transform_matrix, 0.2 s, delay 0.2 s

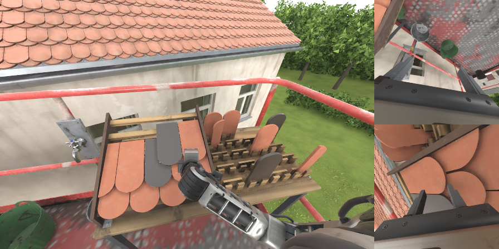R 427 -158 166, 77 -27 -57, -54 19 -82, 52. L 365 425 401, 29 25 -93, -36 93 13, 110. Base. Head -21 37. Camera 121 -31 591, 75 -28 -61, -35 -94 0
right matrix: -0.333 -0.541 0.772 0.427 -0.943 0.193 -0.272 -0.158 -0.002 -0.818 -0.575 0.166; gripper: 0.052
left matrix: -0.889 -0.355 0.289 0.365 -0.290 0.925 0.246 0.425 -0.354 0.135 -0.925 0.401; gripper: 0.110
base: 0.000 0.000 0.000
head: -0.359 0.651

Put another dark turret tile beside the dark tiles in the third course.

right matrix: -0.191 -0.682 0.705 0.408 -0.969 0.245 -0.026 -0.241 -0.155 -0.689 -0.708 0.185
